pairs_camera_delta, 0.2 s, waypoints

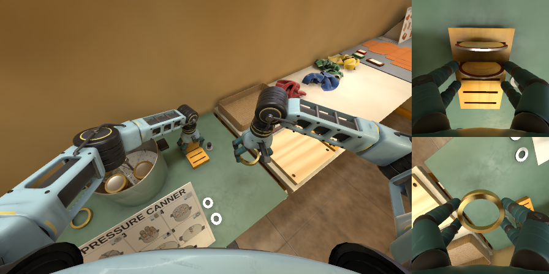R 151 61 521, 0 60 80, -100 3 -2, 59, tips 19 -37 131, 19 39 131, -19 39 131, -19 -38 131. L -74 47 762, -1 60 80, 85 -42 32, 67, tips 19 43 131, 19 -40 131, -19 -41 131, -19 43 131. Base. Head 0 53. Camera 684, 0 -60 -80

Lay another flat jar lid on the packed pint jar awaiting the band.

R: grip=-15 thumb thumb_x=-1 thumb_y=+16 thumb_z=-3 index index_x=+2 index_y=-24 index_z=-5 middle middle_x=+2 middle_y=-24 middle_z=-4 ring ring_x=+2 ring_y=+22 ring_z=-4 | L: position x=+0 y=+0 z=+0 grip=-7 thumb thumb_x=+0 thumb_y=-5 thumb_z=+0 index index_x=+0 index_y=+3 index_z=+0 middle middle_x=+0 middle_y=+4 middle_z=+0 ring ring_x=+0 ring_y=-5 ring_z=+0 | base forward=+0 left=+0 turn_left=+0.0 | head pan=-0.1 tilt=+0.0
